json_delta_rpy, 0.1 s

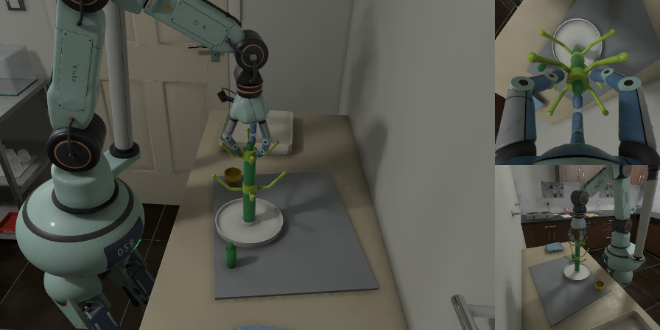R 330 218 269, 0 1 -100, 69 72 1, 46, tips 0 -31 146, 27 15 146, -27 16 146. Base. Camera 725 -580 818, -37 74 -56, 89 45 0

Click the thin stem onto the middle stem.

{"arm": {"position": {"x": 0.4, "y": -0.9, "z": 11.6}, "grip": 0.21, "thumb": {"thumb_x": 0.0, "thumb_y": 8.7, "thumb_z": -4.2}, "index": {"index_x": -11.6, "index_y": -7.2, "index_z": -6.2}, "middle": {"middle_x": 12.0, "middle_y": -7.2, "middle_z": -6.2}}}
